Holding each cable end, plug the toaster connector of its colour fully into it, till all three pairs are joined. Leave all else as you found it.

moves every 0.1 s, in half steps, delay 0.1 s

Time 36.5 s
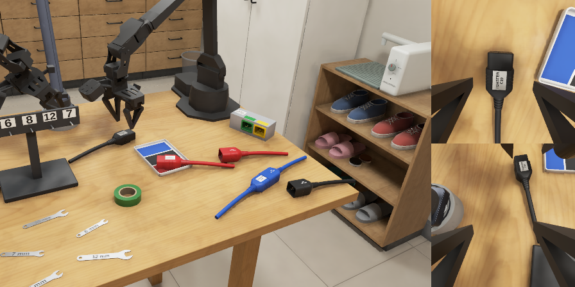C530 R413627493541585534565499424060 L454640508502600507580503440060

L635450440508410497500
R506478500 L651460436511402496500
R513480503 L653466437511402499500
R526486507502498494500 L650470437513402501500
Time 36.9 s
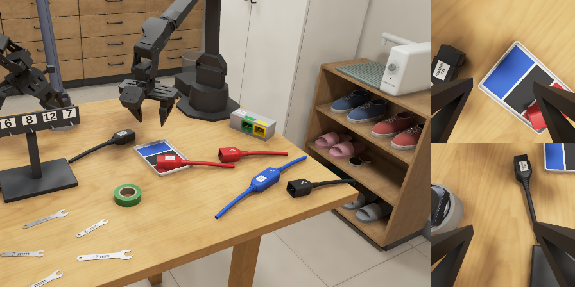C530 R413627493541584534565499424060 L477636500500599516599502487060

R551498518502496494500 L650476437513402503500
R579512531501494496500 L650480437514400505500
R599522541501492496500 L654482435515398507500
R613528550501490496500 L658480434515398510500
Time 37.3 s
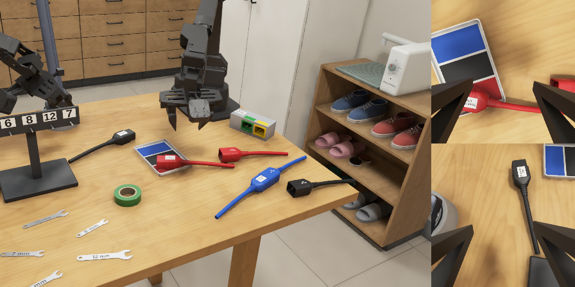C530 R422630496540584535567499426060 L501634491488597523591502541060

R616530556501488496500 L656482434514400512500
R616530556501488496500 L654482435511402512500
R612526555501488496500 L654484435508402515500
R604522551501490496500 L656484434507400517500
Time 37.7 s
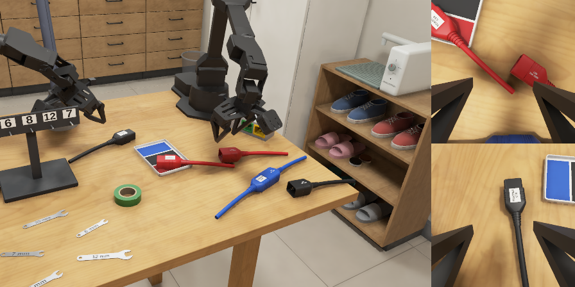C530 R439638504537585537571500429060 L525634482470593520556500583060

R588514542501490496500 L660484432503400518500
R566504534 L661484431500400518500
R544492522 L654494433497406519500
L642504438496412517500
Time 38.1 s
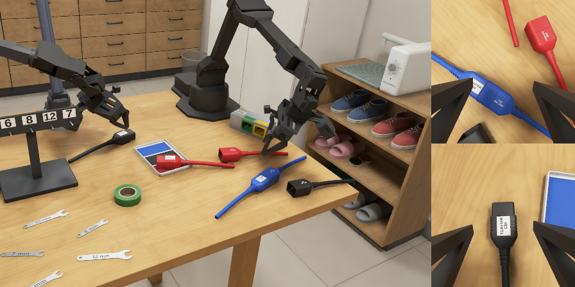C530 R449644508535585539574500433060 L549634472455589502503500600060

L624516446494424513500
L603522452494436510500
L579518460492452506500
L556510469492466503500
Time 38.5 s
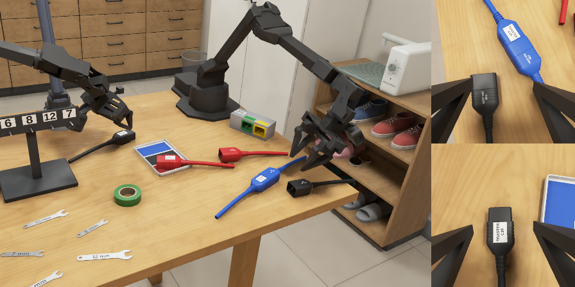C530 R450644508535585539574500433060 L567640465451585483465498594060

L535498478492480501500
hold
hold
hold
